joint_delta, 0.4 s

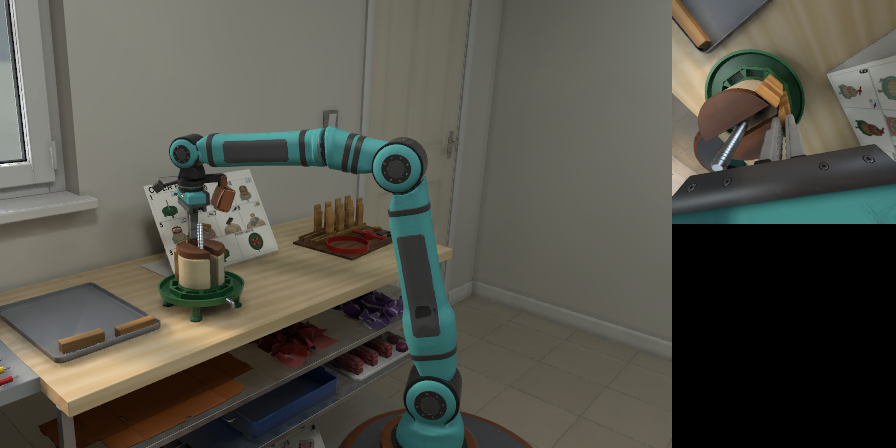R joints -32 8 88 -1 84 136, 636 360 185, 1 -1 -100, 97 -23 1, 6. Base. Camera -733 1117 671, 70 -66 -28, -68 -74 4

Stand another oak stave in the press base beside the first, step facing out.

R500500502500498500501 B500500500
